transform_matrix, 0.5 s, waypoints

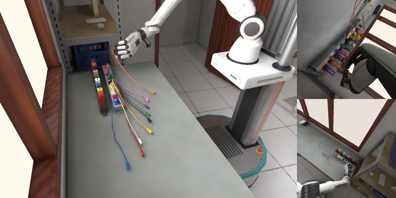R 736 -329 138, 90 -34 -26, 29 93 -21, 1, tips 24 49 155, 26 80 158, 9 64 89, -14 61 79, -32 60 72. Base. Camera 882 820 651, -25 -76 -61, -95 31 0
matrix: -0.315 0.291 0.903 0.736 -0.119 0.932 -0.342 -0.329 -0.942 -0.215 -0.259 0.138; gripper: 0.001; thumb: 0.024 0.049 0.155; index: 0.026 0.080 0.158; middle: 0.009 0.064 0.089; ring: -0.014 0.061 0.079; little: -0.032 0.060 0.072
base: 0.000 0.000 0.000

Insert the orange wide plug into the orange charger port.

matrix: -0.317 0.195 0.928 0.762 0.024 0.980 -0.197 -0.348 -0.948 -0.040 -0.316 0.097; gripper: 0.000; thumb: 0.026 0.063 0.148; index: 0.028 0.066 0.150; middle: 0.009 0.064 0.088; ring: -0.015 0.061 0.079; little: -0.031 0.060 0.072
